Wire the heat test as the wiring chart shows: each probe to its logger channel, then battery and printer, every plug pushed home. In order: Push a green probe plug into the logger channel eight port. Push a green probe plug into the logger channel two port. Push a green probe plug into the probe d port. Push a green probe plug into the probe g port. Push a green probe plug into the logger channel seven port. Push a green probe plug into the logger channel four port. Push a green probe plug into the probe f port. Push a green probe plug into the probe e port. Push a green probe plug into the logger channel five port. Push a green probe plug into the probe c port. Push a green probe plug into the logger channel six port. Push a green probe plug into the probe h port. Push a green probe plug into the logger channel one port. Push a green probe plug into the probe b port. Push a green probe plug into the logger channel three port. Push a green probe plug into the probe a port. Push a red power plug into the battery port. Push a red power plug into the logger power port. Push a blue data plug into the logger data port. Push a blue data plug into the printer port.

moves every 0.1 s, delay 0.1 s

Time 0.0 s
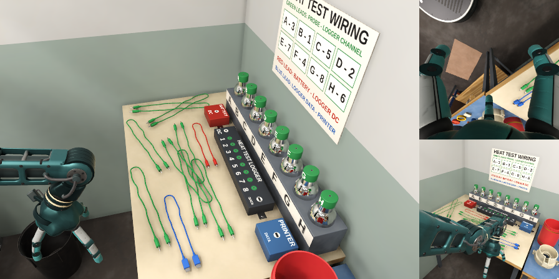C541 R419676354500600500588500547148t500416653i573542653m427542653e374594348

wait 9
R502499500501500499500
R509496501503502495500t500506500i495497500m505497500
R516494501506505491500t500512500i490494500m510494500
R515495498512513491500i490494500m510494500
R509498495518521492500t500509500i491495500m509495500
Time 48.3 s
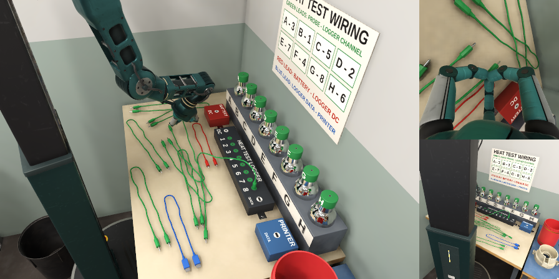C541 R476690500484582555571471564001t500489637i505503634m490506636e451611440

Rt500510493i491495493m513493490
R500498500500499499500t500511492i490494492m513492489
R503488499499497497500m514492488
R507479496498494494500t500512491i489494491m515491487
R514480492496488488500
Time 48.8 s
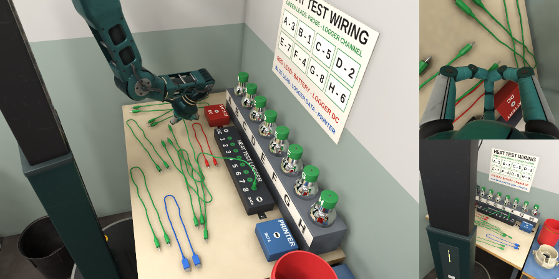C541 R478684499486584552565468569001t500490637i504503634m490506637e450612439

R519485488493484483500t500513490i488493489m516491486
R523489484490483479500i487493489m517490485
R525491480488483477500t500514490
R524491477486485476500t500514489i486492488m518490484
R522491476484487474500t500515488i485492487m518489483
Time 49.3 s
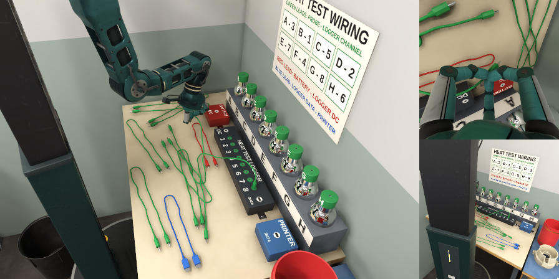C541 R491678488509594532526467591001t500490637i504503634m490505637e446612438

R519492477481487474500t500516488i485491486m519489482
R518493479480487474500t500516487i484491485m520489481
R518493480480487474500
R519492479481487475500t500517486i483490484m521488480
R520490475481487476500i483490483m521488479
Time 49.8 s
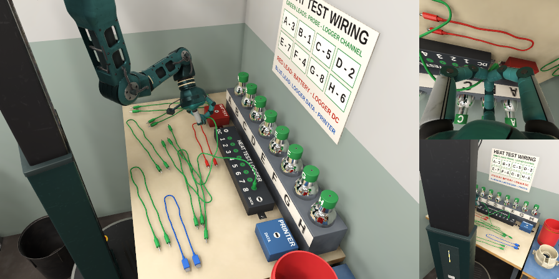C541 R503673475549587506492497600001t500490637i504502634m491505637e440613434

R521489472481488477500t500518485i482490482m522487478
R523491470481488479500i482489482
R526494471482489482500t500519484i481489481m523487477
R531503479485491487500m523487476
R533513488489493491500t500520483i480489479m524486475
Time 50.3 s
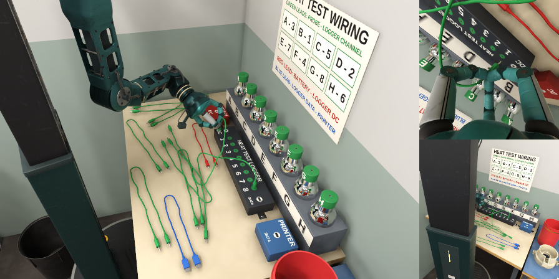C541 R516670462573569495478530593000t500490637i504502634m491505637e437614429

R528520496494496495500m524486474
R519521500t500521482i479488478m525486473
R510514501i479488477
Rt500521481i478487477m526485472
Rt500520482i479488478m524486474
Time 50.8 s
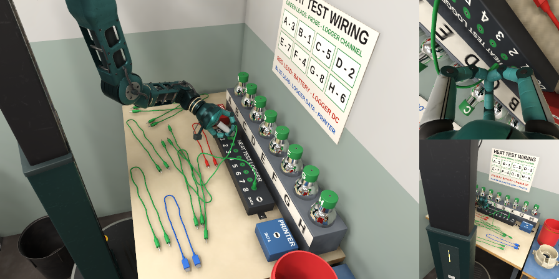C541 R525678462576565495476536590000t500490637i504502634m491505637e443613436

Rt500517486i483490484m521488480
Rt500517487i484491485m520488481
hold
R500502500
R500504500499500500500
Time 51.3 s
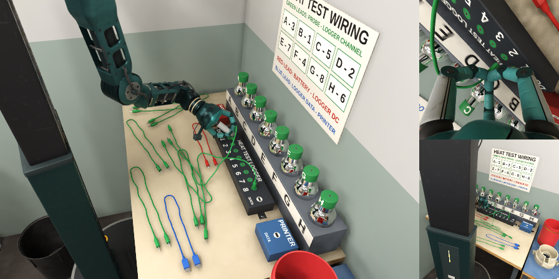C541 R525678461576565494476536590000t500490638i504502635m491505638e443613436

R500505500
R500506501
R500508500
R500508500
R499506500
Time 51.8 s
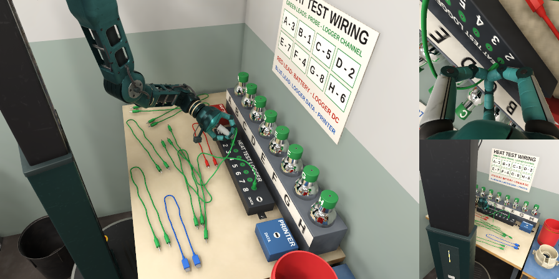C541 R525681462576565494476537590000t500490638i504502634m491505638e444613438

Rt500518485i483490483m521488479
Rt500519483i481489480m523487475
R501501500t500521481i479488477m525485472
Rt500522480i478487476m526485471
hold
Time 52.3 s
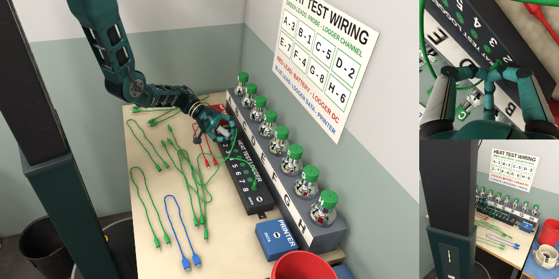C541 R525682462576565494476537590000t500490638i504502634m491505638e445613438

R500501500
R500505500500500501500
R500509500500500502500
R500512500
R499514500
R500511500500500502500
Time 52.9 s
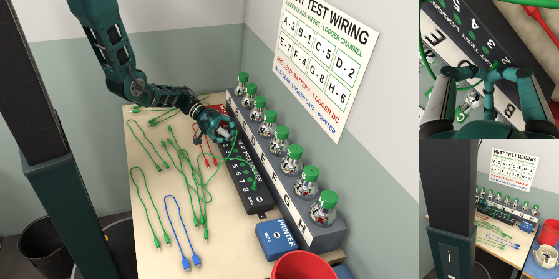C541 R525684462576565494476537590000t500490638i504502634m491505638e446612440

R500510500
R500506500
R500502500
R500500500
R500498500
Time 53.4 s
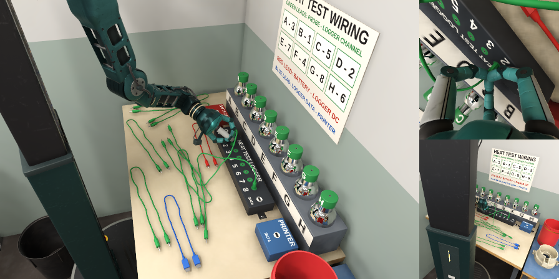C541 R525684462574567494475536590000t500490638i504502634m491505638e445613439

hold
R500498500t500519484i481489481m523487476
Rm522487477
Rt500521482i479488478m524486474
Rt500521481i479488477m525486472
Rt500515486i485492485m519489480
Rt500502495i500500496m505497492
Rt500493498i510506501m495503498
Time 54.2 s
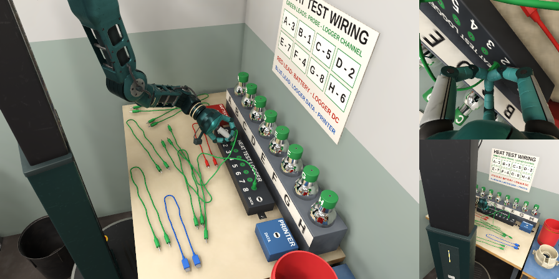C541 R525684462574567494475536590000t500490638i504502635m491505638e445612439

Rt500491499i511507502m493504499
Rt500490501m492505501
Rt500496501m495503501
Rm499501500
Rt500501500
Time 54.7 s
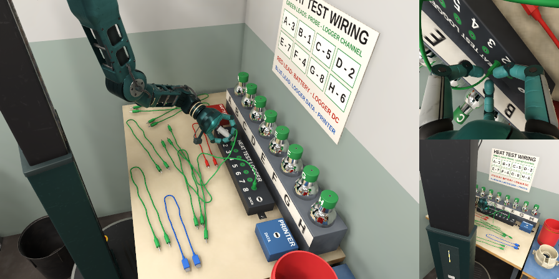C541 R525683462574567494475536590020t500481637i515509636m484509636e445612439

Rt500501500
hold
Ri502501501
R498498500
R491488501
R482478502501501500500
R472472505504503501500i500500499
R465473509507506504500i499500500
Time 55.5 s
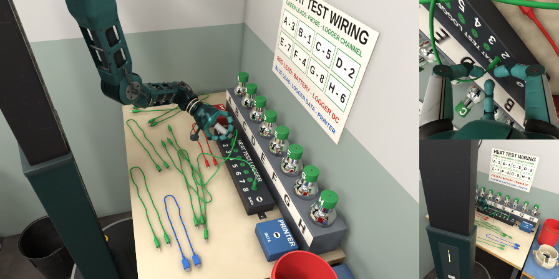C541 R518675463573568494477534591021t500481637i516510637m484509636e439613432

R462485512511510510500
R463498514515512517500
R468507516519512521500
R473512517521511523500
R476514518521510524500
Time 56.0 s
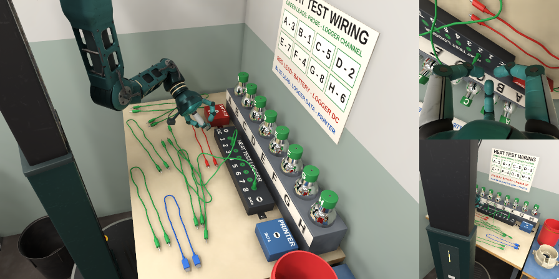C541 R500674469553585502489505599020t500482637i516509637m484509636e437614429

R476513519521510524500
R475513521520512523500
R475512521518513523500
R474512519515514525500
R472511517514515526500
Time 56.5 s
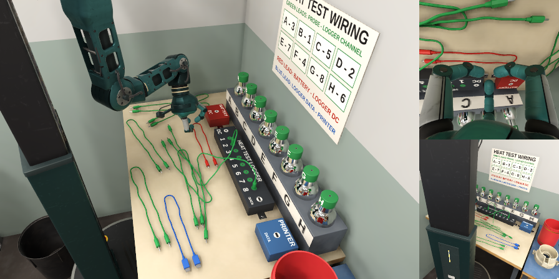C541 R485681481516595527516471594020t500482637i516509637m484509636e439614430

R471510514513516526500
R471508512512516525500
R475507511511514523500
R479508510510512520500
R484513509507510515500
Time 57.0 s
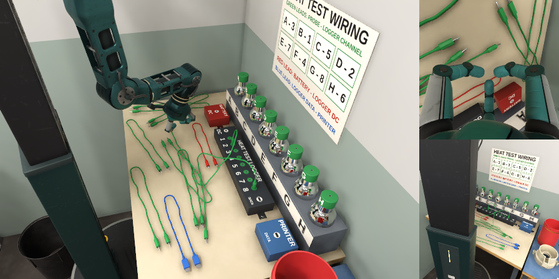C541 R468686489483585549558468575020t500482637i516509637m484509636e441613432

R489517508504506509500
R495512505502503504500
hold
R500500499
hold
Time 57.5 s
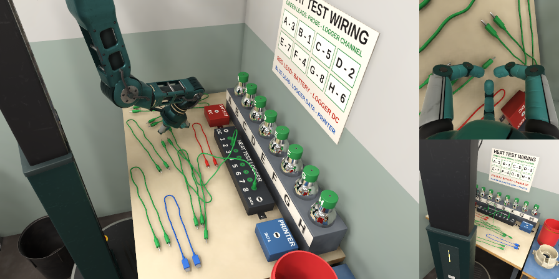C541 R465691491479582554565471570020t500482637i516509637m484509636e443613433

hold
hold
R498505504
R497510508
R496511510
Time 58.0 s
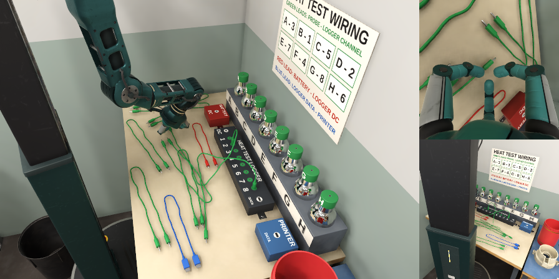C541 R464694493479582553565471570020t500482637i516509637m484509636e443613434

R496511509
R498511505
R500511501
R500509500
R500507500
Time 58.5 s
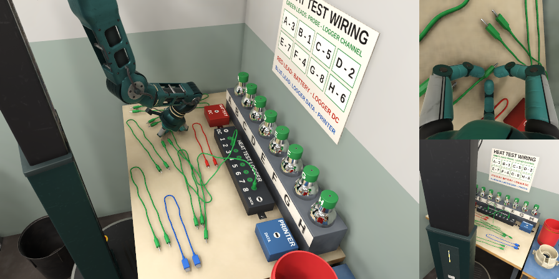C541 R464699495479582553565471570020t500482637i516509637m484509636e446613437

hold
hold
Rt500503500i497498500m502499501
Rt500505500i495497499m504498500
hold
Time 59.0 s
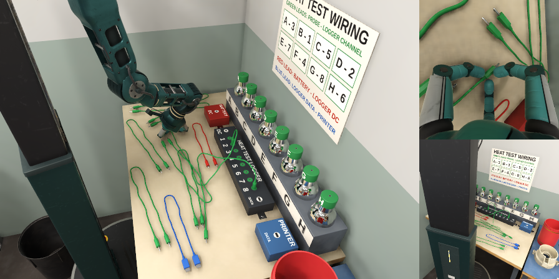C541 R464699495480582553565471570016t500484636i514508637m486508636e447612438

Rt500504500i495497499m504498500
Rt500504500i496498500m504498500
Rt500499500i496498500m499500500
Rt500501498i499499499m502499498
Rt500503497i497498497m504497496
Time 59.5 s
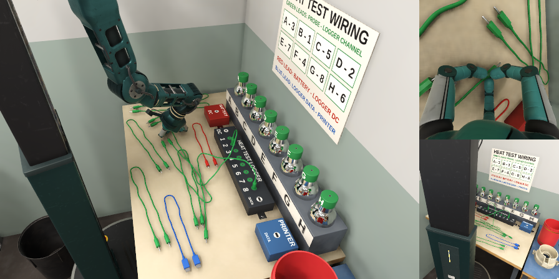C541 R464699495480582554565470570009t500487636i509505636m487507636e447612437

Rt500503498
Rm504498498
hold
Ri499499500m504498498
Rt500503498i498499500
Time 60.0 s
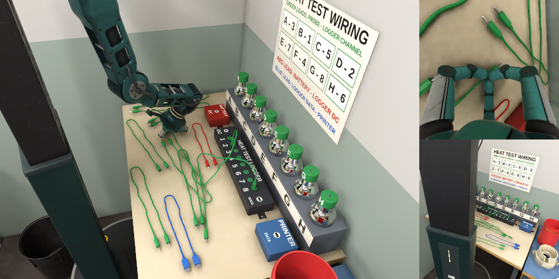C541 R464699495480582554565470570006t500488636i507504634m489506635e447612437

Rt500504498m505497497
Rt500505497i497498499m506496496
hold
R499499500
R499496500t500506496i497498499m508495495
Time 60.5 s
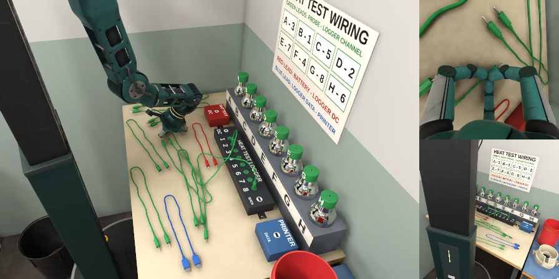C541 R464699495479582553565471570005t500488636i506504633m489506636e446613437

R499493500t500507495i497498499m508495494
R499491500m509494494
R500488500t500507495i494496495m510494493
R500486500t500508495i493496495
R500485500i492496495m511494492
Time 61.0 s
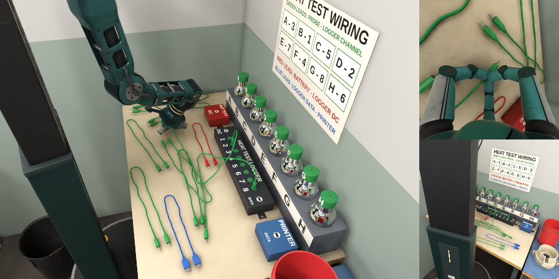C541 R464694495479582553565471570002t500489636i505503633m490506636e444613435

R500486500t500509494i492495494m512493491
R500491500
Rt500511493i490494493m513492489
hold
Rt500512492i489494491m515491488
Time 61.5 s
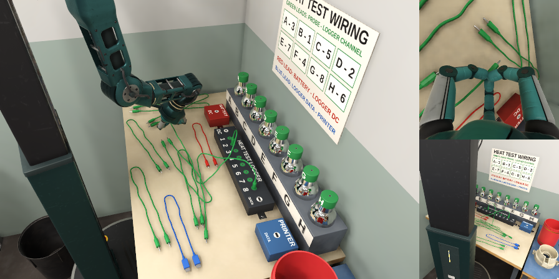C541 R464690495479582553565471570001t500490637i505503634m490505636e443613434

Rt500513491i488493490m516491487
Rt500513490i487493489m517490486
R500498500
R503486503501500499500t500515489i486492488m518490484
R506473505502501498500i485492487m519489483
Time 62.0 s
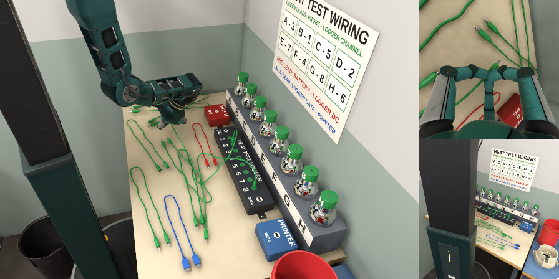C541 R464687496480582554565470570001t500490637i504503634m491505637e442613433

R513463508503501494500t500516488i485491486m519489482
R520461509504500488500t500516487i484491485m520488481
R526465504503497482500t500517486i483490484m521488480
R531472496500493477500i483490483m521488479
R534479489496491474500t500518485m522487478
